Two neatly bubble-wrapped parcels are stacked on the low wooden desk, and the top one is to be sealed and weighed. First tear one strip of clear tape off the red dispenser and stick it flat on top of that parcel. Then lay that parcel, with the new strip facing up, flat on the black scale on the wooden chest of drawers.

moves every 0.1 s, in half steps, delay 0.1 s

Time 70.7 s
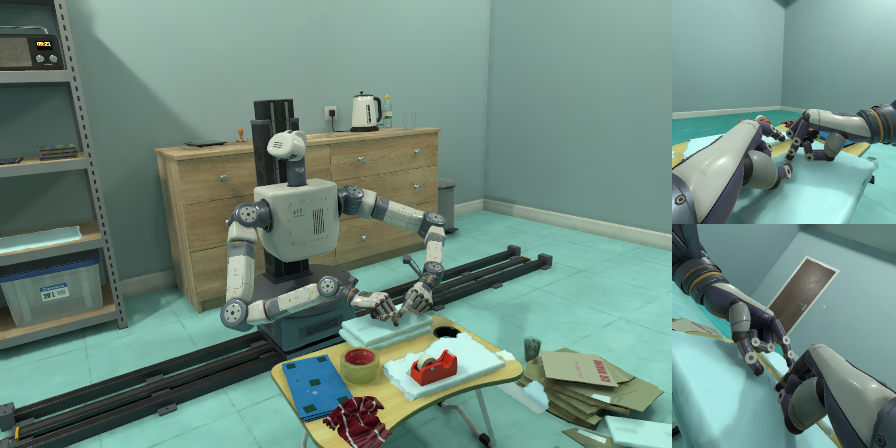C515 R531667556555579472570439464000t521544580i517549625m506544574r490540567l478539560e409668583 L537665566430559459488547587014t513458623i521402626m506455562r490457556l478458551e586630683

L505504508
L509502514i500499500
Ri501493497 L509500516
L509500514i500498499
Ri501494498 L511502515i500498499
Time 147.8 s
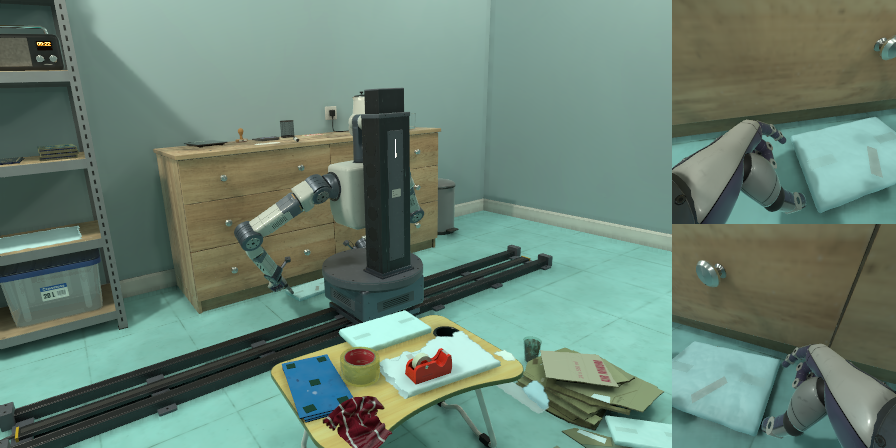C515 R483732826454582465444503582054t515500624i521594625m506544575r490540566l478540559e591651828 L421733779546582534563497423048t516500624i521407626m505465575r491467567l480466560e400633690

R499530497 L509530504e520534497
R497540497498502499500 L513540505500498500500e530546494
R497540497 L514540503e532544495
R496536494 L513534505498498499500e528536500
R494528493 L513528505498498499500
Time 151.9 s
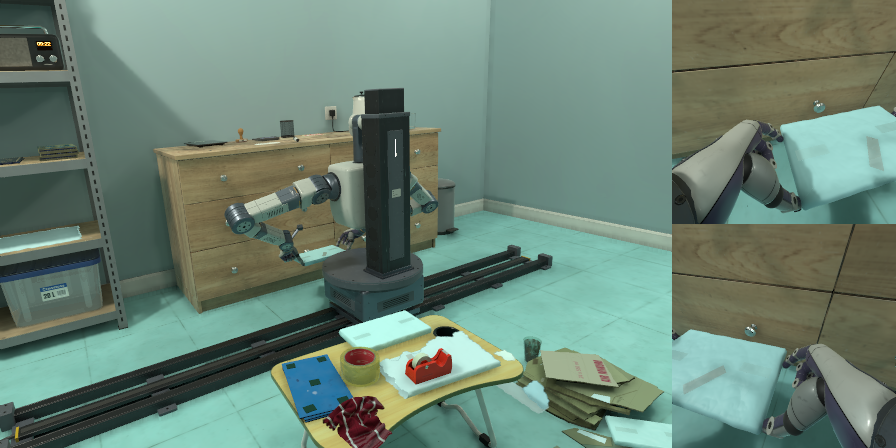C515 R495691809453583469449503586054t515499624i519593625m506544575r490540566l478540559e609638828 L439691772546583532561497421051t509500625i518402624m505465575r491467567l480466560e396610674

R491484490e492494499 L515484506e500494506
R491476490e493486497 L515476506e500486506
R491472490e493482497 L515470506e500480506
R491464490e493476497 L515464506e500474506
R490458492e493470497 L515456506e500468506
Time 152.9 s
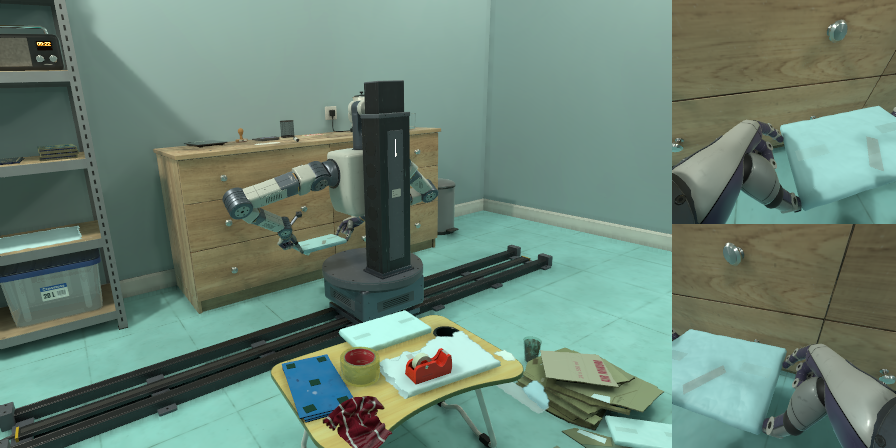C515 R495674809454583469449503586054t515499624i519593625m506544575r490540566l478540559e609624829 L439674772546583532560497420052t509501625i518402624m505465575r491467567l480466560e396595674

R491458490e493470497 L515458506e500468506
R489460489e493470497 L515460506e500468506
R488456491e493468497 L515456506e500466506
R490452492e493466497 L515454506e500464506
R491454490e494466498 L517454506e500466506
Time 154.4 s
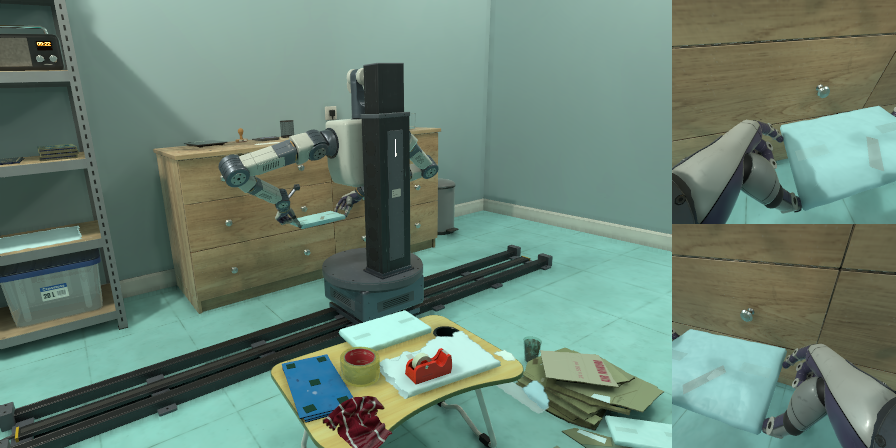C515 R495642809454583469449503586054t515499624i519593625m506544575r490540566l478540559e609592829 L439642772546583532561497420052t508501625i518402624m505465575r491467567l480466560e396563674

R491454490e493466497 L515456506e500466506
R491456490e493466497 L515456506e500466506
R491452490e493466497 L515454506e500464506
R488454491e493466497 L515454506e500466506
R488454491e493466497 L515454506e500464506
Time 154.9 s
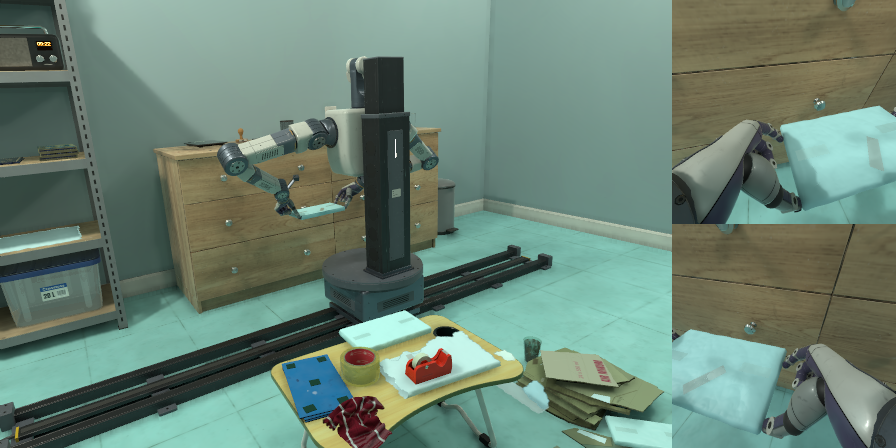C515 R495631809454583469449503586054t515499624i519593625m506544575r490540566l478540559e609581829 L439631771546583532561497420052t509501625i518402624m505465575r491467567l480466560e396552674

R491452490e492464499 L515452506e500462506
R491452490e494464500 L514452508e500464506
R491454490e493466497 L515456506e500466506
R491454490e493466497 L515456506e500466506
R491456490e493468497 L515456506e500466506
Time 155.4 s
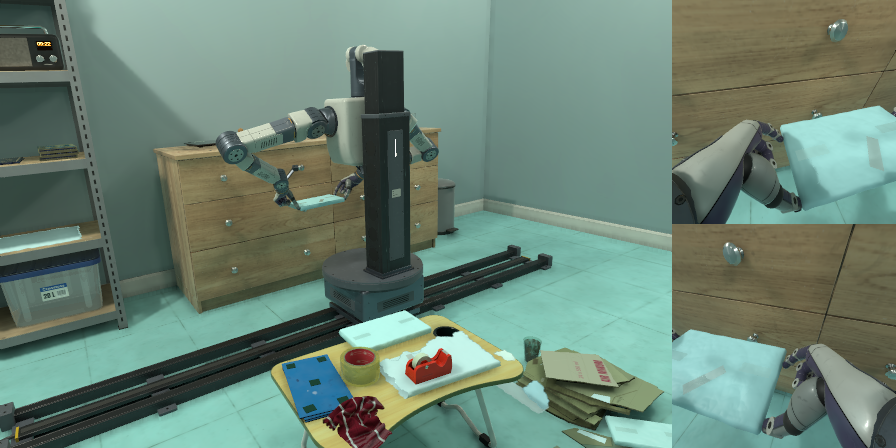C515 R495620809454583469449503586054t515499624i519593625m506544575r490540566l478540559e609570829 L439621771546583532561497420052t509501625i518402624m505465575r491467567l480466560e396541674

R491454490e493468497 L515454506e500466506
R489458489e493468497 L515458506e500468506
R489454489e493466497 L515456506e500466506
R491452490e493464497 L515452506e500464506
R491454490e494466498 L517454506e500464506
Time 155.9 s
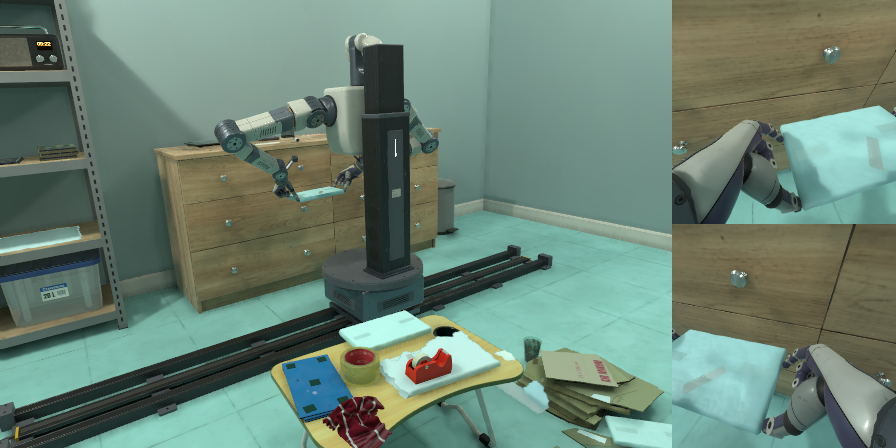C515 R495610809454583469449503586054t515499624i519593625m506544575r490540566l478540559e609560829 L439610771546583532561497420052t508501625i518402624m505465575r491467567l480466560e396530674

R491456490e493466497 L517454506e500466506
R489454489e493464497 L514454508e500464506
R489450489e493462497 L515452506e500462506
R489452489e493462497 L515452506e499462508
R491456490e493464497 L515456506e499464508
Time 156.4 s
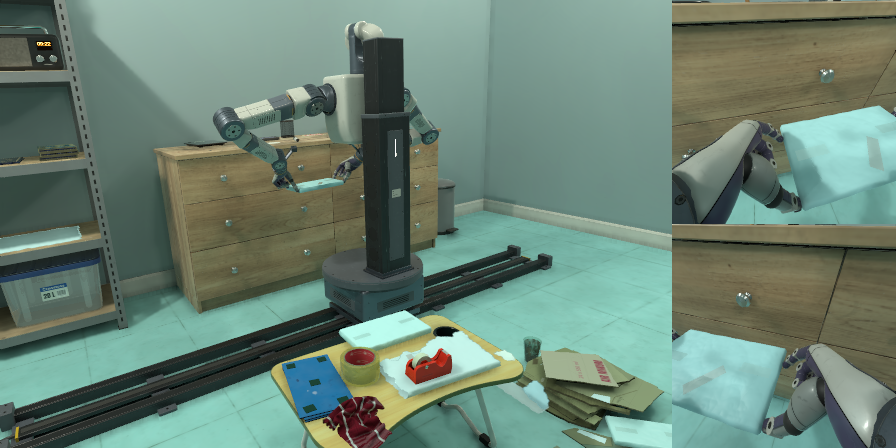C515 R495599809454583469449503586054t515499624i519593625m506544575r490540566l478540559e609548829 L439599771546583532561497420052t509501625i518402624m505465575r491467567l480466560e396519674

R491462490e493468495 L514462508e499470508
R491470490e493476495 L514470508e499478508
R491476490e493486497 L515476506e499486508
R491484490e493496497 L517484506e500494506
Re493502497
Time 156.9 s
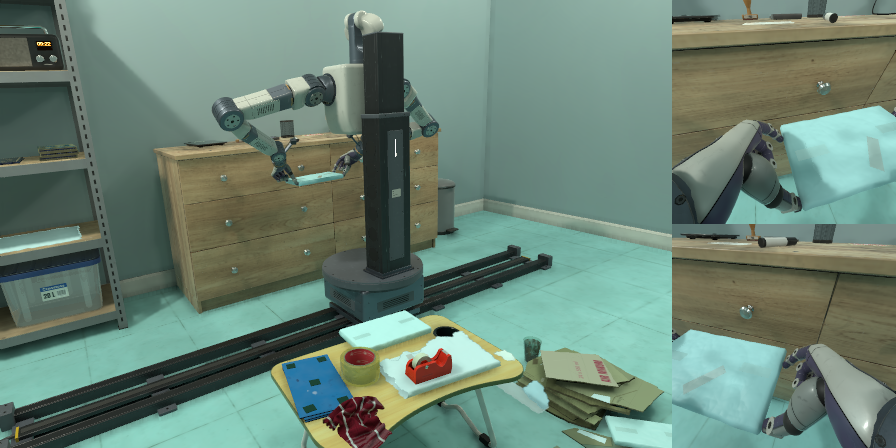C515 R495591809453583469449503586054t515499624i519593625m506544575r490540566l478540559e609539829 L439592771546583532561497420052t509501625i518402624m505465575r491467567l480466560e396510674

hold
hold
L515496506
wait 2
R488490491497500501500 L512490507500502496500
R485478494494500500500 L505478510498502495500
R479464498490500498500 L497462514495504492500
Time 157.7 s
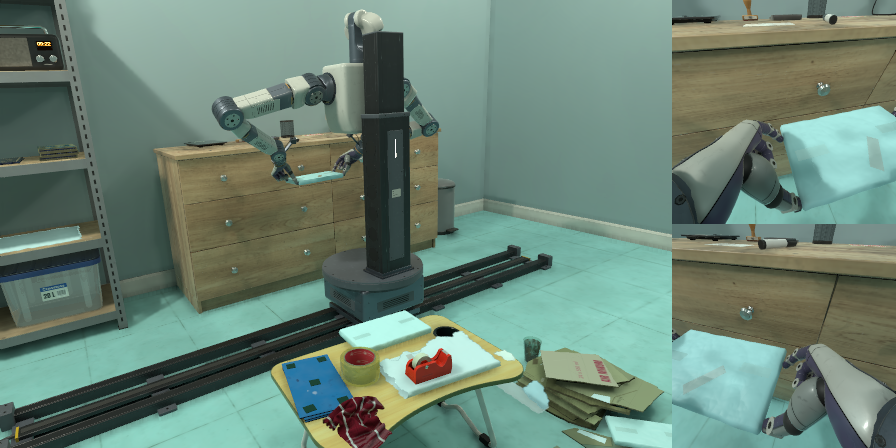C515 R495591809454583469449504586054t515499624i519593625m506544575r490540566l478540559e609538829 L439591772546583532560497420052t509501625i518402624m505465575r491467567l480466560e396509674

R474452501486500497500 L492450516491506490500
R471442502485500494500 L488442519489506489500
R469436503485500494500 L485436522487506489500
R467432502484502492500 L482432523485506488500
R467430502484502492500 L481428523485504488500
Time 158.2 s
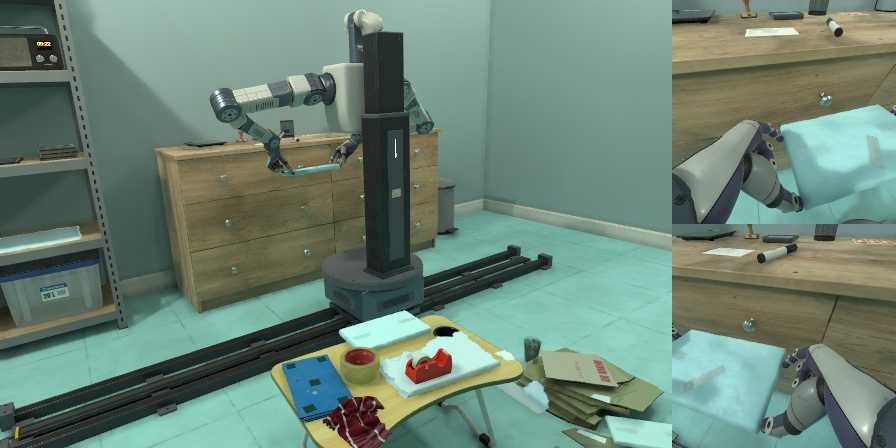C515 R492581811457582462449513585054t516499624i520593625m506544575r490540566l478540559e604535835 L435581774551583524558488419052t510501625i518402624m505465575r491467567l480466560e395502673

R467426502484502492500 L481426521487504489500
R469422503485502494500 L482422519489504489500
R471418502487502495500 L483420517491504490500
R473416503489502496500 L485418516492504493500
R476416501493500497500 L488416515494502493500
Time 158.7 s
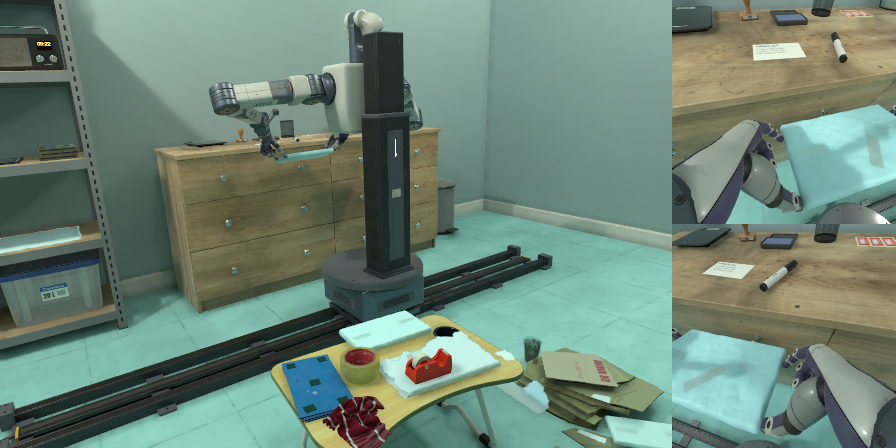C515 R486563813462580453453527584054t517499624i520593625m506544575r490540566l478540559e593531843 L428564777558581513554474420052t511501625i518402624m505465575r491467567l480466560e395497673

R476416501494500498500 L490416515496502494500
R475418503 L490418515
R472418511 L486420520
R468428522501500503500 L481428531503500499500
R462442539504500506500 L475440548506500502500
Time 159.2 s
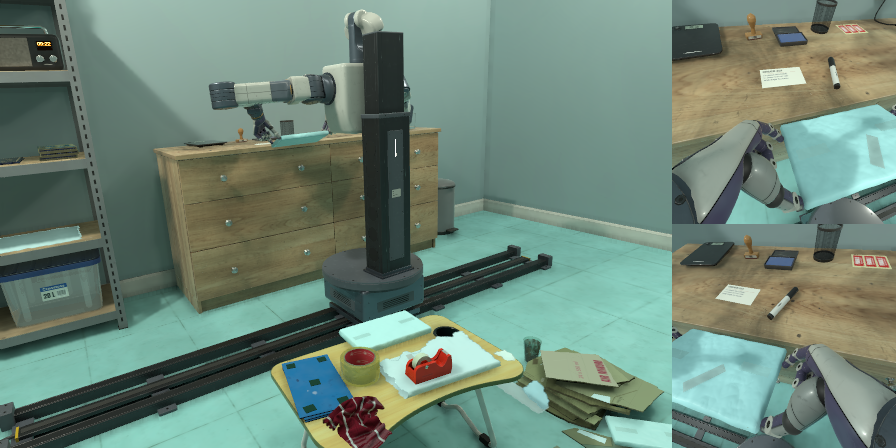C515 R481541816464579450454532583054t518499624i520593625m506544575r490540566l478540559e582524850 L422541781561579508552468421052t511501625i518402624m505465575r491467567l480466560e394494674

R455454551508500507500 L470454561511500504500
R451466560512500509500 L465466570515500506500
R450476564514500509500 L464476572517500506500
R449484566515500512500 L464484576516500508500
R450490569513500511500 L466492577516498508500
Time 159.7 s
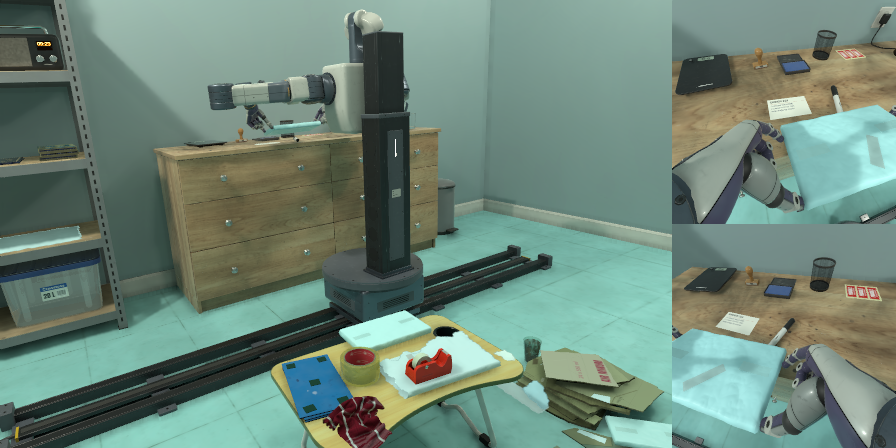C515 R471531830461581456453523585054t518499624i520593625m506544575r490540566l478540559e575519853 L412531794557581515553477418052t512501625i519403624m505465575r491467567l480466560e390495684

R449498571513500511500 L466498577514498508500
R451504567514500509500 L468504573515498506500
R452508563512500509500 L470506572513498505500
R457506556510500508500 L476508563511498504500
R463506546508500507500t494502500i501501500 L481506555511498504500
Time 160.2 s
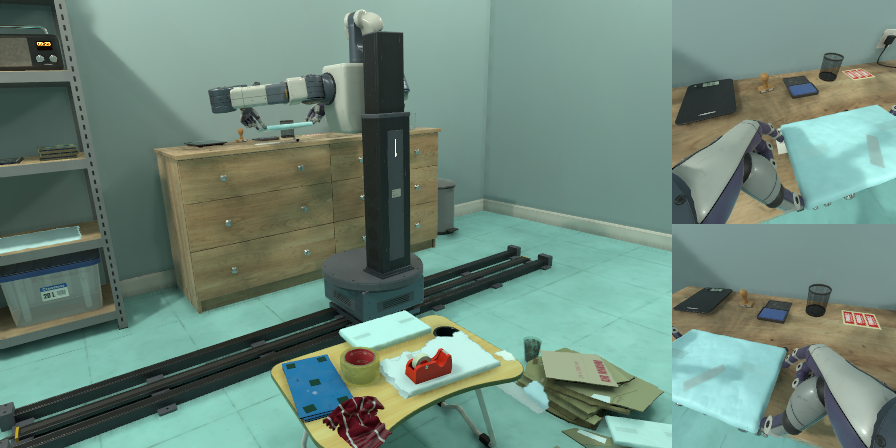C515 R460530848455582465451510586054t518499624i520592625m506544575r490540566l478540559e571520853 L401531812552582524555490417052t512501625i519402624m505465575r491467567l480466560e387498697

R470504533508500507500t491504500i502502500 L487504544509498504500
R474504522t490505500i503503500 L493502534507500503500
R482502513503500503500t494504500i504499501 L498502523t502500500i504504502
R489500502t500501500i504494501 L501502513502500501500t500501499
R493500495t506498500i503495501 Lt498501499
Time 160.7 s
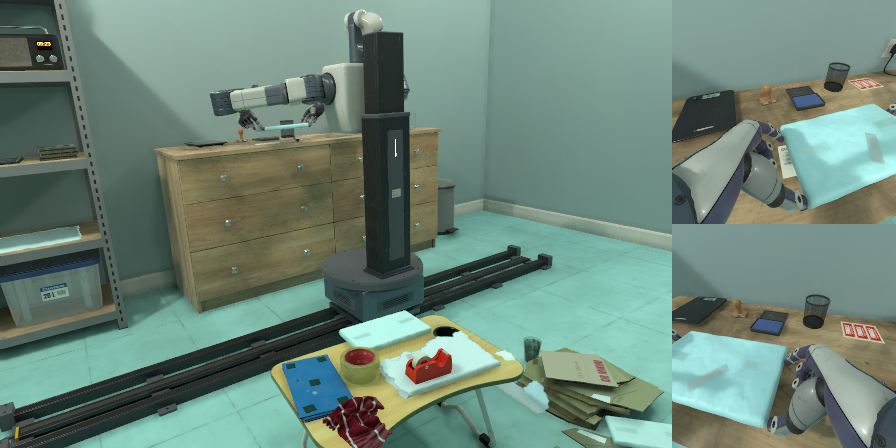C515 R454532858452582469451505587053t508503624i519599624m506544575r490540566l478540559e568521853 L396532822549582529556497417053t517502625i519403624m505465575r491467567l480466560e387500704

R495500492501496503500t507497500 L507498503t497500499i504507501
R500500500500500500500t505497500 L500500500500500500500t501500499i503505501
Lt503500500i503505501
hold
Ri502498500
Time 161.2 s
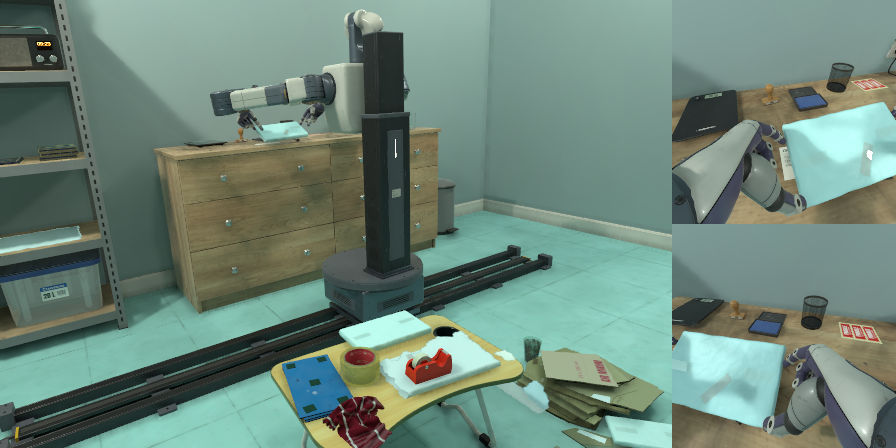C515 R454531858451582470453504588054t514501624i520596625m506544575r490540566l478540559e567521853 L395532822548582530557497418050t515502624i520408626m505465575r491467567l480466560e387500704

Ri502497500 Lt501500500
Lt497488500
Ri502497501 Lt497484501
Lt497485500
Ri502497501 Lt499490500
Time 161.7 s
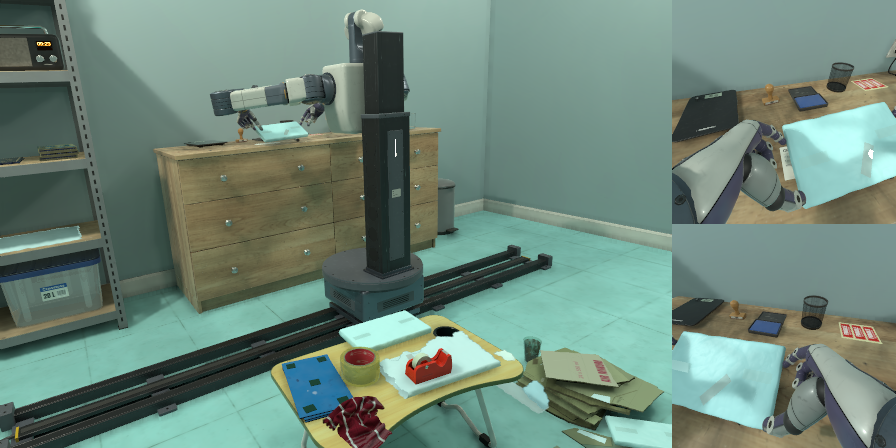C515 R454531859452582470453504588053t515501624i520594625m506544575r490540566l478540559e567521853 L395532822548582530557497418042t516494624i520409626m505465575r491467567l480466560e387500704

Ri502497500
hold
hold
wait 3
Rt500510500
Rt500514500
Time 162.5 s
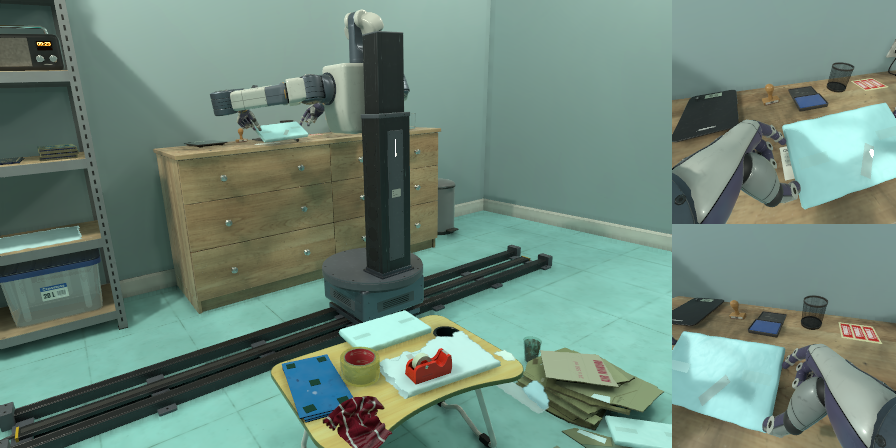C515 R454531859452582470453504588052t515501624i520591625m506544575r490540566l478540559e567521853 L395532822548582530557497418032t515484624i520409626m505465575r491467567l480466560e387500704

Rt500513500
Rt500508500
hold
hold
hold
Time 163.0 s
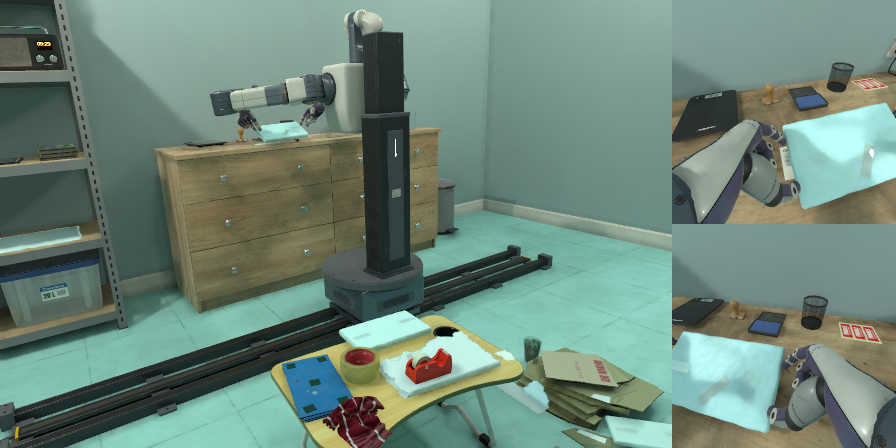C515 R454531859452582470453504588038t515515624i520591625m506544575r490540566l478540559e567521853 L395532822548582530557497418032t515484624i520409626m505465575r491467567l480466560e387500704

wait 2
R501502498502492501500 L504500500504504501500
R501502498505488504500 L504502500507506503500
R502504501510484506500 L504504500512508507500
R501506498515484510500 L504506500515508510500
R501510498520486514500 L506510500521506512500
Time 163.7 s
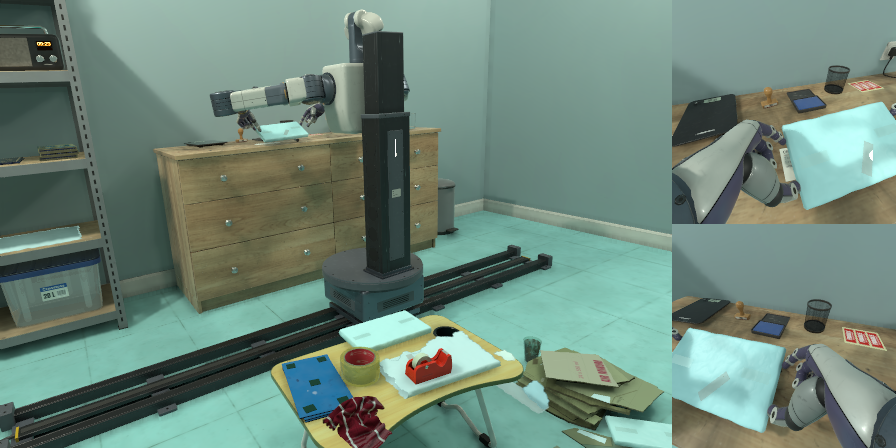C515 R454532859452582470448500585037t515516624i520591625m506544575r490540566l478540559e569521853 L395533822547582532555501417032t515484624i520409626m505465575r491467567l480466560e387501703

R501514496524490516500 L506514500526504516500
R500514494526492516500 L507514498530502518500
R498514493528494517500 L507514498530502518500
R498514493527496519500 L506514500528502517500
R498512495523498518500 L506514500526502516500
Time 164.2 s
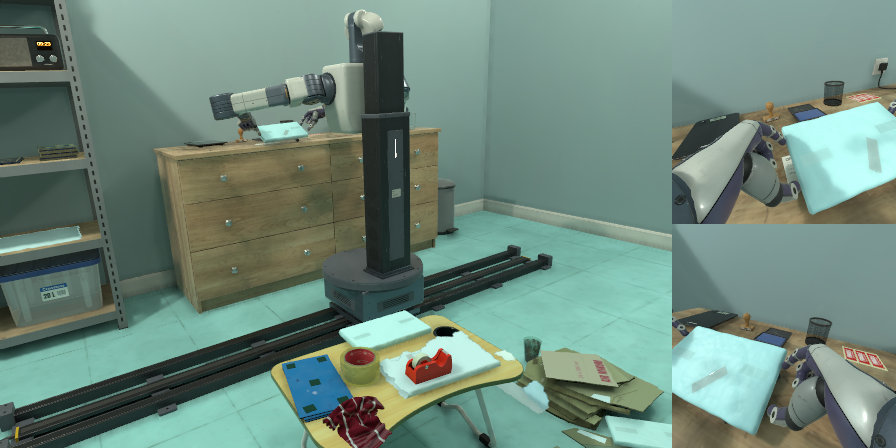C515 R455535860442580485444474579036t515516624i520590625m506544575r490540566l478540559e576527850 L395536822535579550552529419032t515484624i520409626m505465575r491467567l480466560e388504696

R499510497520498514500 L508512501523502513500
R498508495517498511500 L508510501518500509500
R496506494509502510500 L509506504513498505500
R495506492503506508500 L511504504509494499500
R493504491500510506500 L514502503508490497500
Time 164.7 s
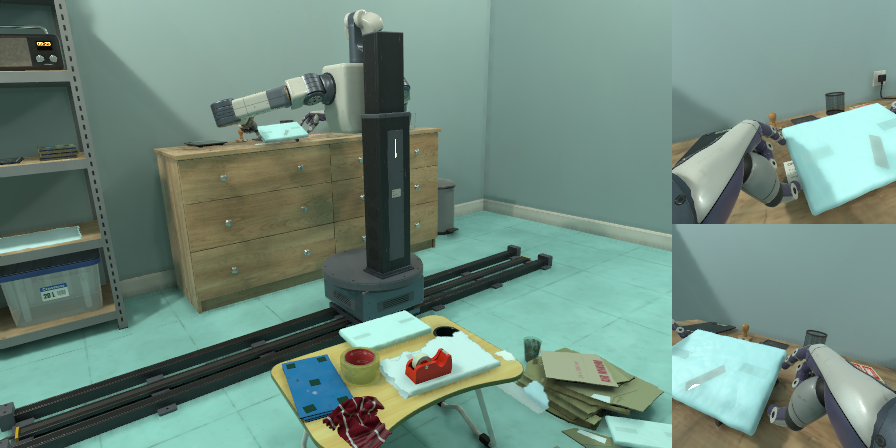C515 R454537860434575497449458575036t515516624i520590625m506544575r490540566l478540559e579533846 L395538823527573562550545426031t515484624i520409626m505465575r491467567l480466560e390510692

R494502489497512507500 L514502503507488494500
R494500489497510507500 L512498502504490495500t501500500
R495502492498506506500t501500500 L509498504504492495500t504500500
Rt504499500 Lt508500500
Rt508499500
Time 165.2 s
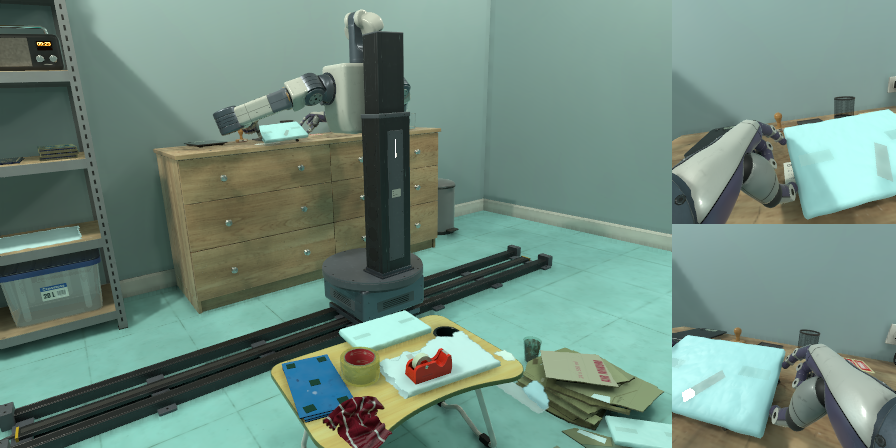C515 R454537859430572502458457580036t511516624i520591625m506544575r490540566l478540559e577539842 L396538823523570567559545433031t510484624i521410626m505465575r491467567l480466560e392517691

R494500493 Lt510499500
Lt511498500
Rt509500500
R494498493 L509496505501502498500
R494494493498496499500 L509492505499504497500
R492492493496494499500 L510488506497506497500
R492492493492494499500 L510486506495506496500
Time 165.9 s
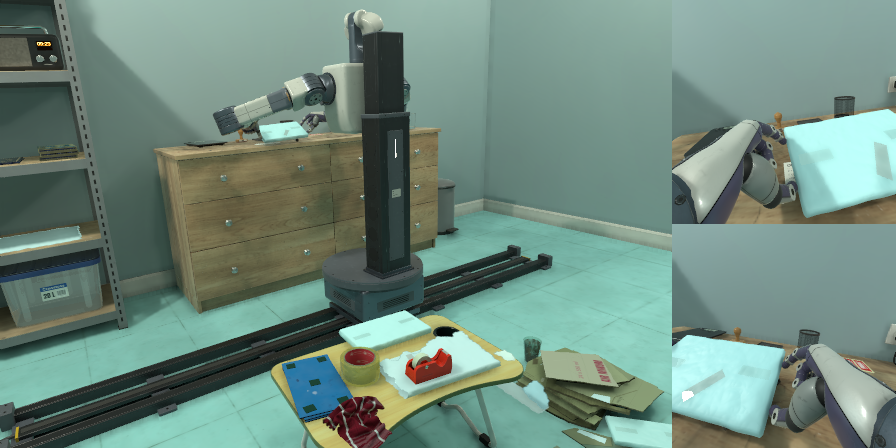C515 R454537859431572502457457580037t513516624i520592625m506544575r490540566l478540559e577539843 L396538823524571566558545432031t511483623i521409626m505465575r491467567l480466560e392516691

R492494493490494498500 L510488506493506495500t505502501
R491494495488496498500t503499501 L512488507491504495500t508502502
R491494495489496496500t505500501 L512488507491502495500t510502502
R490494492489496496500t506502501 L512488507491502495500t511501501
R493494491489496496500 L513488505490502494500
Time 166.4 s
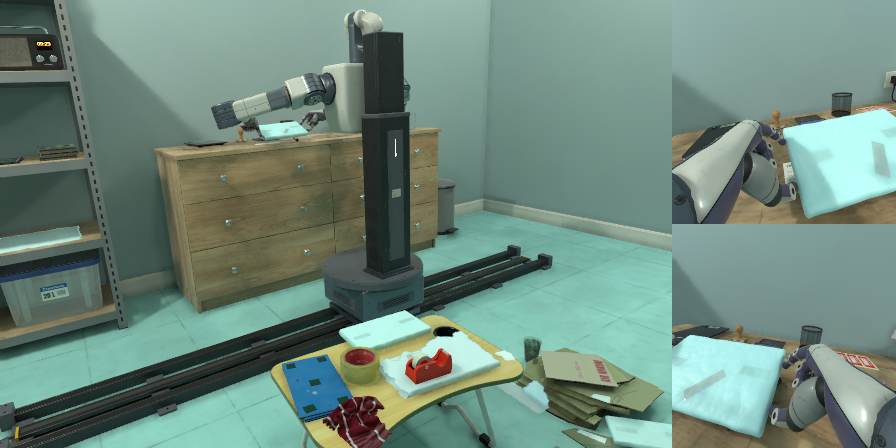C515 R453536860433574495454465582036t512516624i519592625m506544575r490540566l478540559e576536845 L396536823527575561558538428031t511484625i519410626m505465575r491467567l480466560e390511693

R490494492488498498500t506503500 L512488507490502494500t512501500
R490494492490498498500 L512490507491502495500
R490496494491498496500 L510494508491502495500
R490496494491496496500 L509494510490502492500
R490496494489498496500 L509496510490502492500
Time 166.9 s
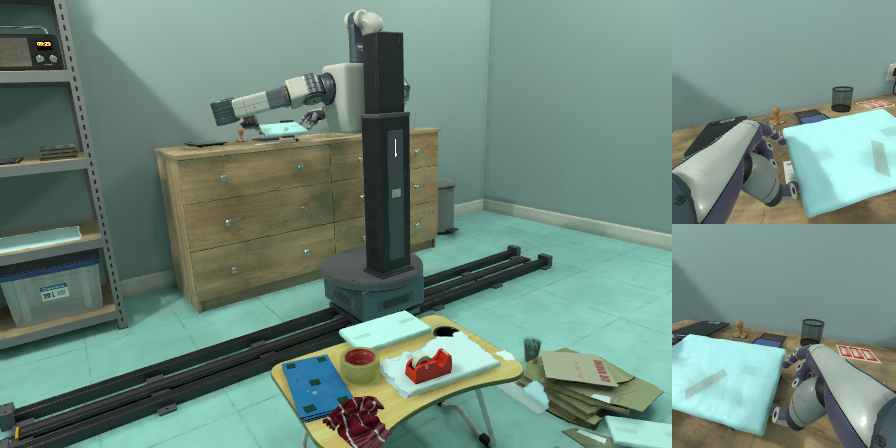C515 R453535860436576488453474584035t511519624i519593625m506544575r490540566l478540559e574533847 L396534823530579554559530425031t513484624i520409626m505465575r491467567l480466560e389508695

R490498494489498496500 L509498510490502492500
R488496493489498496500 L509498510490502492500
R490498494491498495500 L508498512492502493500
R490496494491498495500 L508498512492502493500
R488496493491498496500 L509498510490502492500
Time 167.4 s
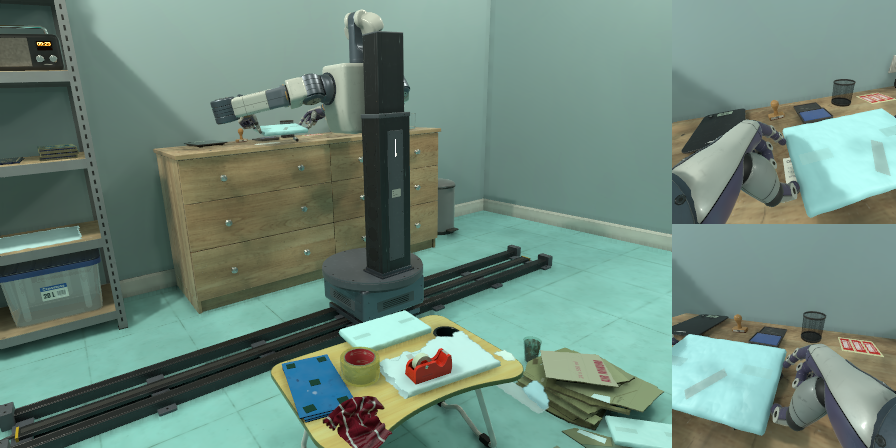C515 R453535860441578482452484586035t511519624i519593625m506544575r490540566l478540559e572531848 L395533824534581547560520422031t513484624i520410626m505465575r491467567l480466560e388507699

R488496493489496496500 L509498510490502492500
R490498494489498496500 L509498510492502493500
R490498494490498494500 L508500512492502493500
R488498493491498496500 L508498512490500492500
R488496493491498496500 L508498512490500492500
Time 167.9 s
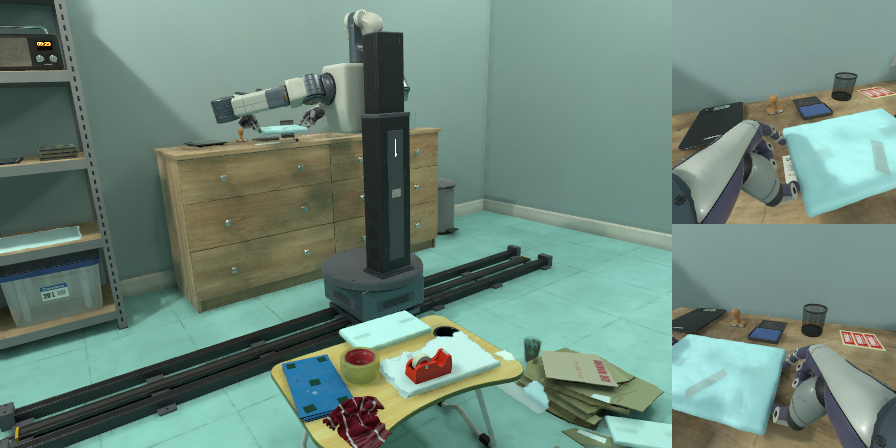C515 R452534861444580476452493587034t511519624i519593625m506544575r490540566l478540559e569529850 L395533824538583541560511421031t514484624i520410626m505465575r491467567l480466560e388506703

R490496494491498496500 L509498510492502493500
R490496492491496496500 L509500510494502493500
L510498508495502496500
R491498490496498499500
R491498490
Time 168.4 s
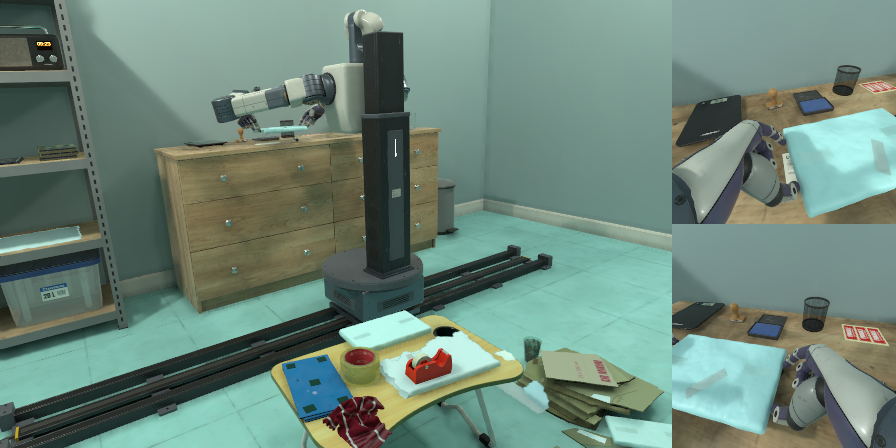C515 R452534862449580470451502587034t511520624i519594625m506544575r490540566l478540559e566527851 L394533825542584534560502420031t514484624i520410626m505465575r491467567l480466560e387506707

hold
hold
B501502500
B501509500
B500519500
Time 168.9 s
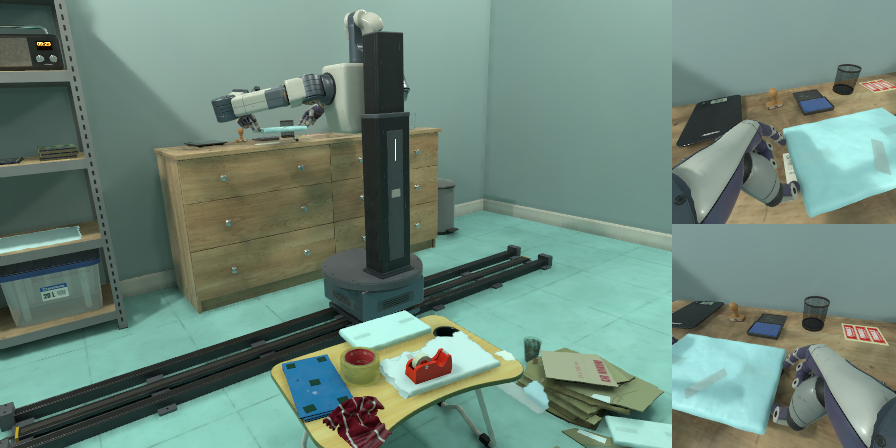C515 R451534862449581470452502588034t511520624i519593625m506544575r490540566l478540559e565527851 L393533825542585533560501420031t514484624i520410626m505465575r491467567l480466560e387506707

B501529500
B502539500
B502548500
B502555500
B503560500
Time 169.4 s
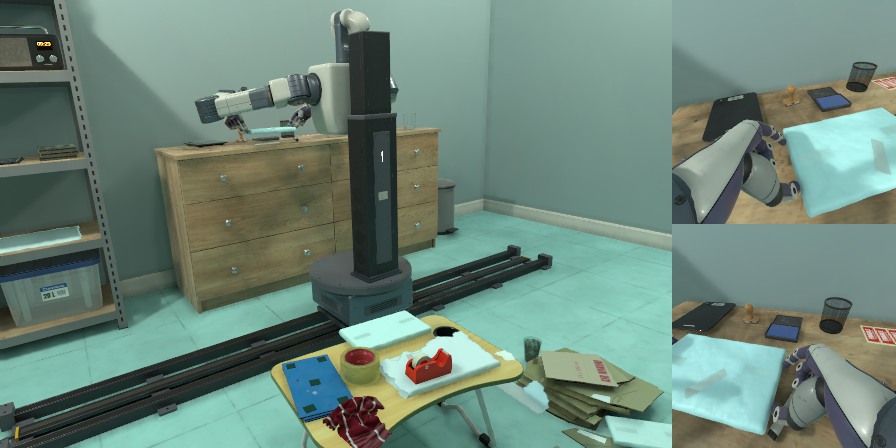C515 R435534852449581470452502588034t511520624i519593625m506544575r490540566l478540559e551527842 L377533815542585533560501420031t514484624i520410626m505465575r491467567l480466560e373506698

B503565500
B503569500
B503570500
B503570500
B503569500
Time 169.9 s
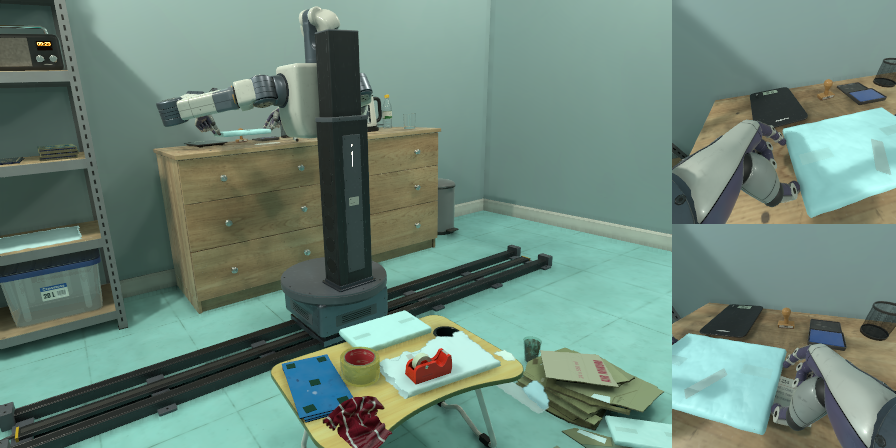C515 R405534833449581470452502588034t511520624i519593625m506544575r490540566l478540559e522527824 L347533796542584533560501420031t514484624i520410626m505465575r491467567l480466560e344506680

B503566500
B503562500
B502557500
B502550500
B502542500
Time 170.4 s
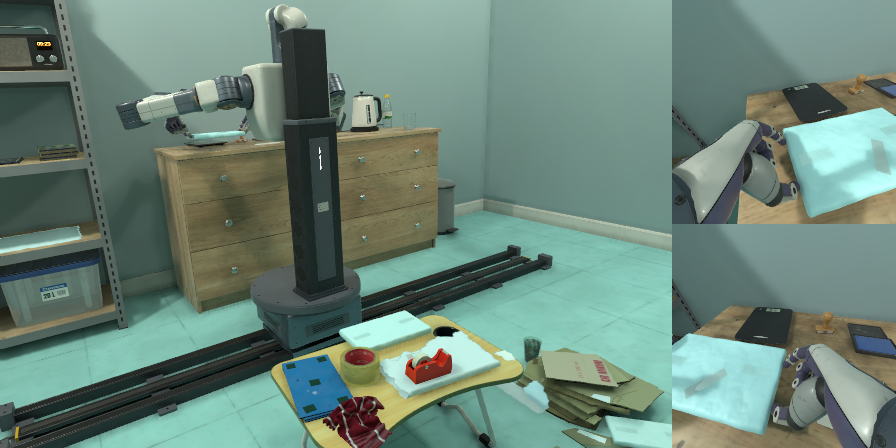C515 R377534815449581470452502588034t511520624i519593625m506544575r490540566l478540559e493527806 L319533779542584533560501420031t514484624i520410626m505465575r491467567l480466560e315506662

B501533500
B501523500
B501512500
B500504496
B500500483
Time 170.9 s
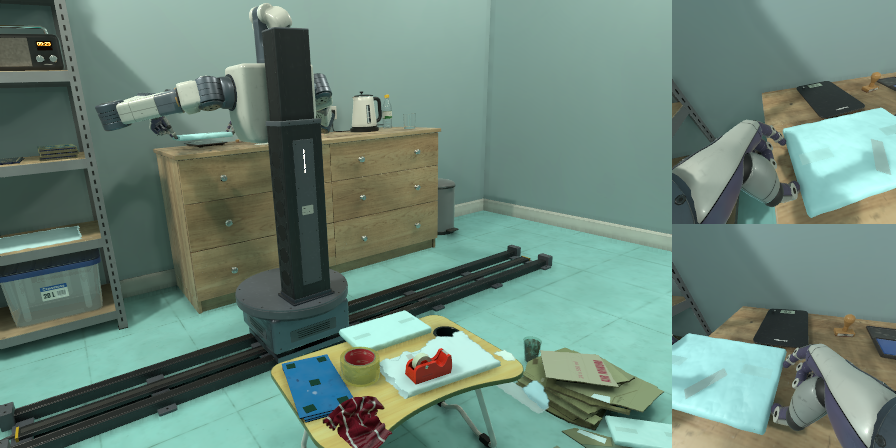C515 R365534808449581470452502588034t511520624i519593625m506544575r490540566l478540559e480526798 L308533772542584533560501420031t514484624i520410626m505465575r491467567l480466560e302506654

B500499465
B500500454
B500500454
B500501466
B500501484
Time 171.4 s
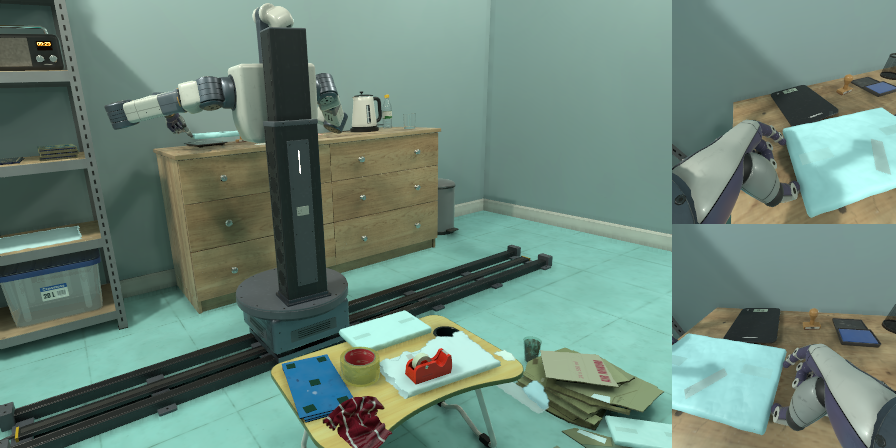C515 R385534818446581477464502593034t511520624i519593625m506544575r490540566l478540559e494526792 L323533789546584527549501413031t514484624i520410626m505465575r491467567l480466560e300506671

hold
hold
hold
hold
hold
